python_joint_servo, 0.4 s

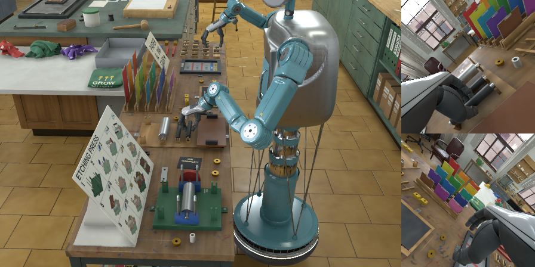R joints -19 61 46 136 67 -87 22, 352 -417 210, 0 0 -100, 100 0 0, 60, tips 15 10 124, 21 84 125, 4 85 125. L joints 33 34 -55 121 7 -84 61, 449 135 34, 9 0 -100, -100 1 -9, 15, tips 15 -31 124, 23 -61 126, 6 -61 125. Torso joints 350. Base. Camera 353 1636 949, 3 -85 -53, -100 -3 0
right.servo_j([-0.332, 1.060, 0.795, 2.369, 1.169, -1.517, 0.390])
right.gripper.move(0.060)
right.move_thumb(0.015, 0.010, 0.124)
right.move_index(0.021, 0.084, 0.125)
right.move_middle(0.004, 0.085, 0.125)
left.servo_j([0.580, 0.597, -0.961, 2.114, 0.115, -1.475, 1.060])
left.gripper.move(0.015)
left.move_thumb(0.015, -0.031, 0.124)
left.move_index(0.023, -0.061, 0.126)
left.move_middle(0.006, -0.061, 0.125)
torso.move(0.350)
base.move(0.000, 0.000, 0.000)

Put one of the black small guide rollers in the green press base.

right.servo_j([-0.332, 1.060, 0.795, 2.372, 1.168, -1.518, 0.393])
right.move_thumb(0.015, 0.009, 0.124)
left.servo_j([0.639, 0.711, -0.812, 2.245, 0.312, -1.563, 0.988])
left.gripper.move(0.000)
left.move_thumb(0.017, -0.049, 0.118)
left.move_index(0.022, -0.051, 0.122)
left.move_middle(0.006, -0.054, 0.122)
